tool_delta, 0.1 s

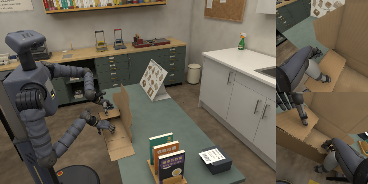R -280 848 1007, 1 99 13, 96 -5 28, 75, tips 15 1 124, 21 91 126, 4 92 124, -12 85 121, -28 88 109. L -267 782 1169, 37 90 -23, -27 -13 -95, 84, tips 14 6 124, 21 -92 125, 4 -94 125, -13 -94 122, -27 -94 108. Base. Camera 1664, -3 47 88, 100 6 0

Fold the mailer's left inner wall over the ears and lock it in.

R497498515496501500499t500501500i500500500m500498502r500502500l500501500 L500505512498503502466t502470501i499513501m500507500r500504500l500502501 B500500500
